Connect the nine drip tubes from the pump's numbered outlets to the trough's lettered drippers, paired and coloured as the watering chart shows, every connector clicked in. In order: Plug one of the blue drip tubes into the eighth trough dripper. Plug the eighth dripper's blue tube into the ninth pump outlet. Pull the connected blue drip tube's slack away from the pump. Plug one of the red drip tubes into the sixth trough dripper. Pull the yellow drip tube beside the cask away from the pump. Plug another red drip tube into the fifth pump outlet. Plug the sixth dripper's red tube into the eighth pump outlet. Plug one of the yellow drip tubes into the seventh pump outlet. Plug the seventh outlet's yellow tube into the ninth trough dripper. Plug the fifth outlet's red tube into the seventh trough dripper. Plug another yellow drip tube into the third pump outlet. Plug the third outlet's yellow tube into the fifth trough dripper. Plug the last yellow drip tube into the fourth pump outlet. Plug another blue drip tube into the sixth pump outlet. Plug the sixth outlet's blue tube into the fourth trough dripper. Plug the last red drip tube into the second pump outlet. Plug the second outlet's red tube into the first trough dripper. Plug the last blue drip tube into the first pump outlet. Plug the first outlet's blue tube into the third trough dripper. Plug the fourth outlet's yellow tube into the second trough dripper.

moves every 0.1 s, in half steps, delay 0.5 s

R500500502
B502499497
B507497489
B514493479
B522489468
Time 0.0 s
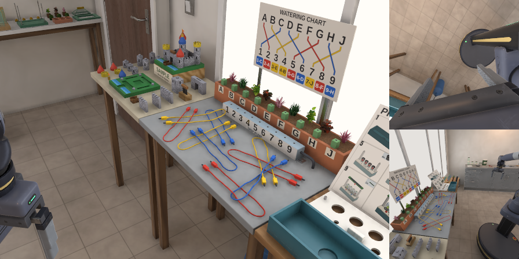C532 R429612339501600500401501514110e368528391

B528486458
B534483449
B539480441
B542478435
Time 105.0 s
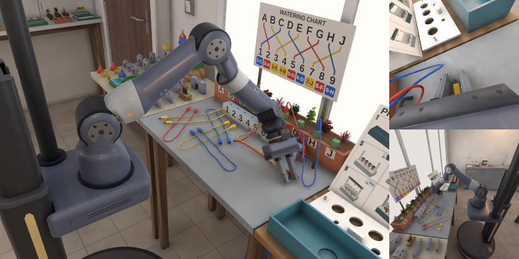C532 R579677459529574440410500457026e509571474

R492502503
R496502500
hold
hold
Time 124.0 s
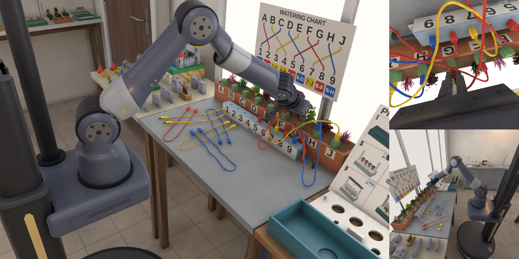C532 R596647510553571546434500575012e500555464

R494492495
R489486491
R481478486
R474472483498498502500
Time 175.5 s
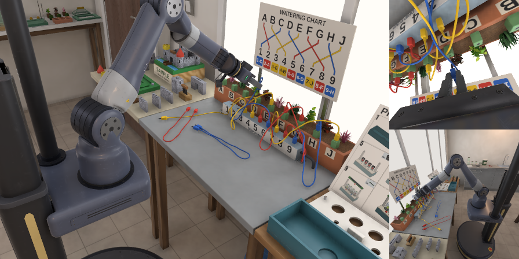C532 R565638556576558528465501594012e477549492

R500514498
R500530500
R500528500
R498518498
R498514496
R498518498
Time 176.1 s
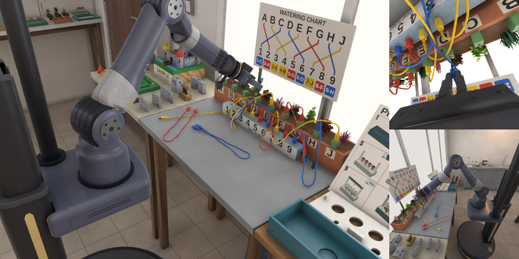C532 R565639556577558528466500594012e477550492

R500524498500500500500
R500526498
R500526498
hold
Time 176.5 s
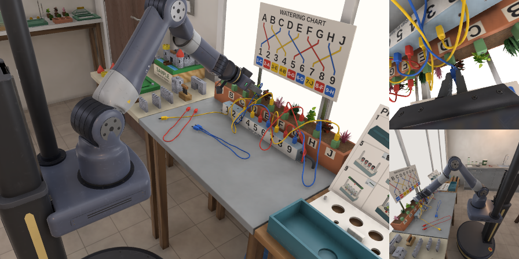C532 R566644556577558528466500594012e479553494

hold
R500510498
R498504498500500504514
R498502498
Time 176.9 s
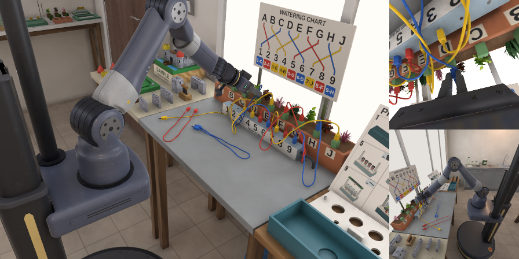C532 R565647556578556528466500594012e480554495

hold
hold
hold
hold
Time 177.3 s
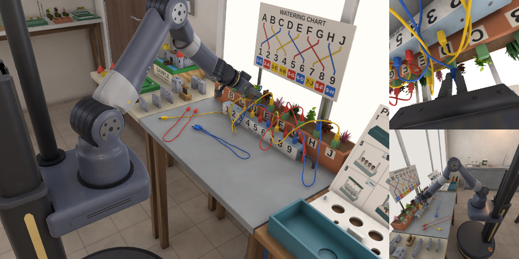C532 R565647556578556528466500594012e480554496

R492492495
R483486492
R469480489
R457476486502504504500
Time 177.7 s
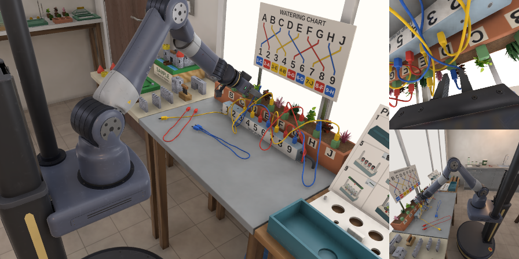C532 R565648556577557528466500594026e480554495

R455476485506512517500
R455480489509520529500
R453484491510524537500
R444488494514526544500
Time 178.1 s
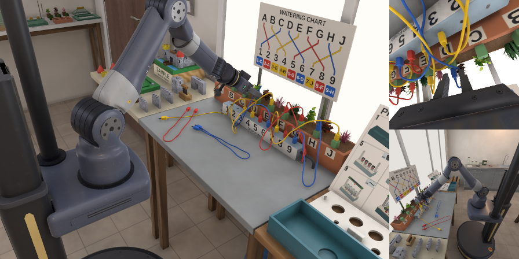C532 R564646556577557528466500594026e479553495

R436494498517530548500
R429500503519532550500
R429508505521532550500
R431512509523532551500
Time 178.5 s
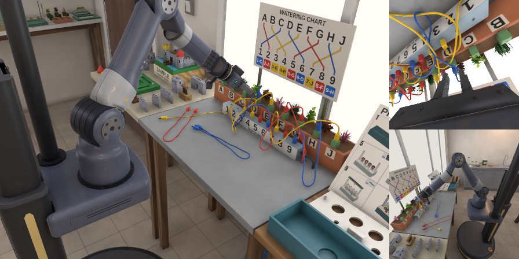C532 R554642553572565525474492596026e473546491

R431516509523532551500
R433520511525532551500
R435522512527534549500
R435524512527538547500
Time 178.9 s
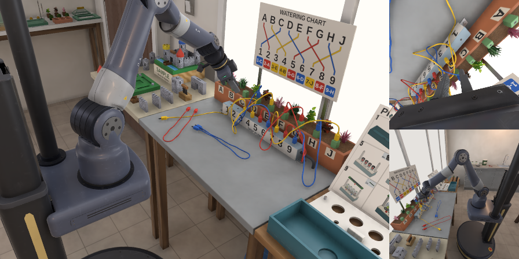C532 R541640553551584520501476597026e468542487

R437524512530540543500
R436526514530540541500
R436526514528542539500
R436528514528544537500
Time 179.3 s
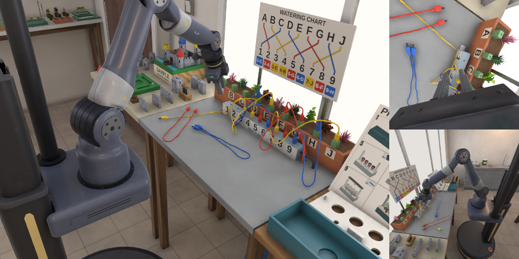C532 R528643555527593525529467590026e468541486

R438528514529546533500
R446524513525546529500
R455522512521544526500
R465518509518544522500
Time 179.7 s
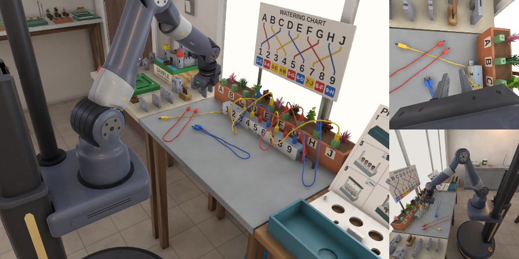C532 R512649559502590544568466565026e469541485

R473516505516544520500
R476514504514544520500
R481512504512544517500
R488510503511540515500
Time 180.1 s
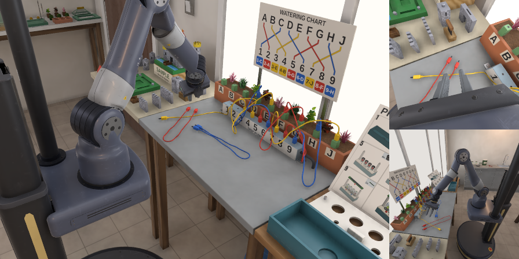C532 R499655562499579561592476532026e468541487

R494508501507530511500
R498506500503520506500
R500502498502512504500
hold
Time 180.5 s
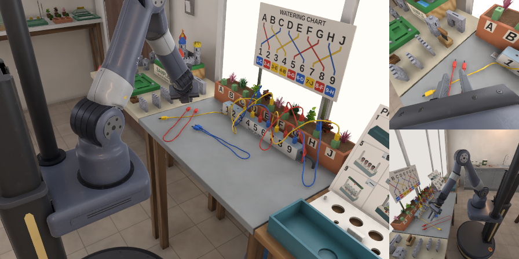C532 R492659564509572569599490498026e465543491

hold
R503504508
R506510521
R511522535500498500500
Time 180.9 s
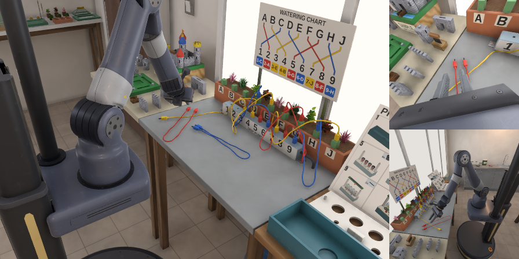C532 R490662565519570569597499475026e462544494

R516530546
R516540546
R512544537
R508542523
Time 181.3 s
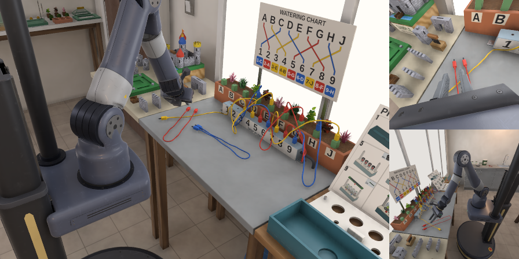C532 R490662566520569569596500473026e462544495

R503532508
R500522500
R498512498
hold
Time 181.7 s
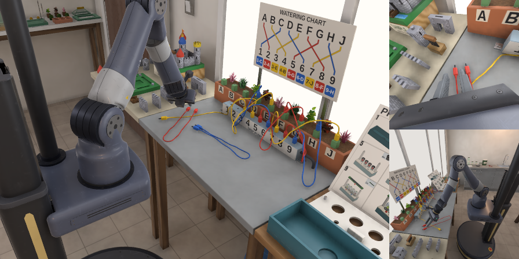C532 R493669575519570569596500474026e465552503

hold
hold
R500502498500498500474
hold
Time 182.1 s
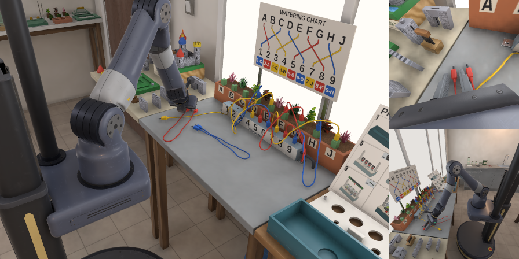C532 R494677578519570569596500474026e468558508

hold
hold
hold
hold
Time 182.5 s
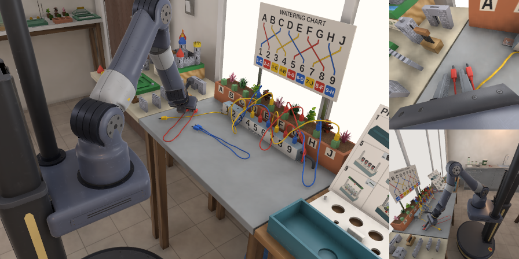C532 R494677578519569569596500474026e468559509

R500492498
R500482498500494498500
R504468498499476492500
R507460495497460486500
R509456493497454486500
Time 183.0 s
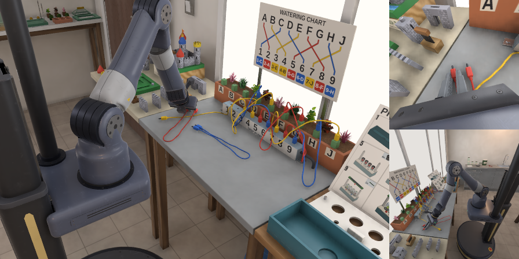C532 R494677578519569570597500474012e468559509

R513454493495454485500
R519454492492456483500
R527458491490454481500
R535462491488452481500
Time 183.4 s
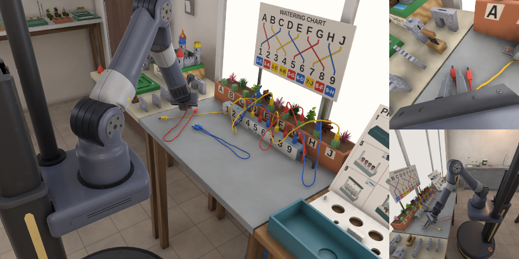C532 R495673578513569571599495486012e469556506

R545466490482452478500
R553472489479450474500
R560478488477450470500
R564484486475452467500
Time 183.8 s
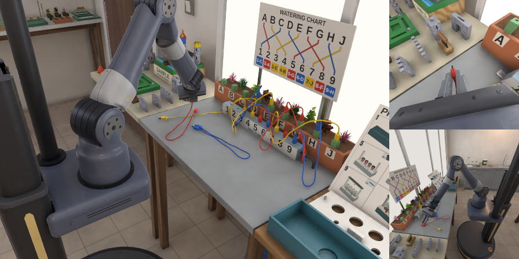C532 R498664577500571570597484516012e472551498

R563488488474454463500
R563492488474458461500
R564494486474460459500
R562496484474464459500
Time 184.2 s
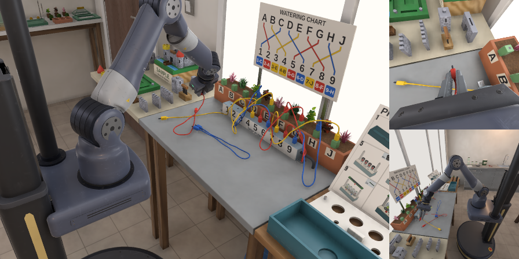C532 R509656576488582556578472556012e476551495

R560498482474466455500
R561502478475466451500
R555506473477468449500
R545508470479472450500
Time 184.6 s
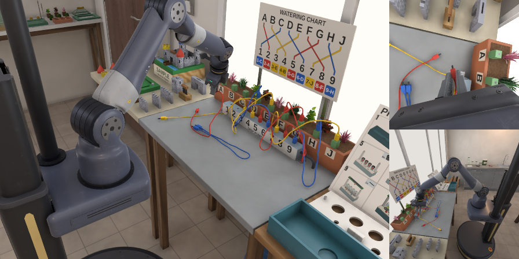C532 R523654573497593536546469584012e479554497

R537508470479472448500
R527508471481472446500
R519508476485474448500
R510506483490478459500
